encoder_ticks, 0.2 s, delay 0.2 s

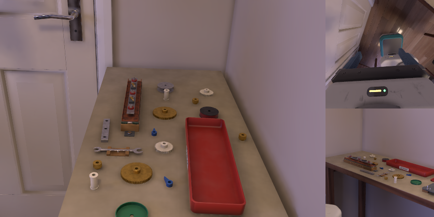R joints -33 -3 112 0 72 33, 375 205 254, 0 0 -100, 0 -100 0, 110. Torso joints 435. Base. Camera 260 -774 444, 50 73 -47, 84 -54 5
1674,2010,3317,2048,2865,2422,110,435,0,0,2048

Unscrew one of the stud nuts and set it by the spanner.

1679,2010,3316,2048,2865,2417,110,435,64,-7,1965
